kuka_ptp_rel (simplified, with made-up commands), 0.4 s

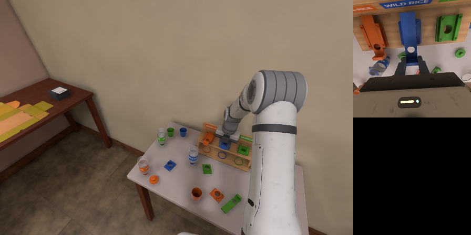R joints -2 41 102 -1 37 19, 608 19 172, 1 -1 -100, -28 -96 0, 30. Torso joints 576. Base. Camera 7 165 856, 75 14 -65, 19 -98 0

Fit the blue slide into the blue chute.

PTP_REL {A1 0.13, A2 0.66, A3 -0.07, A4 -0.15, A5 -0.41, A6 -0.27}
GRIP(25.1)
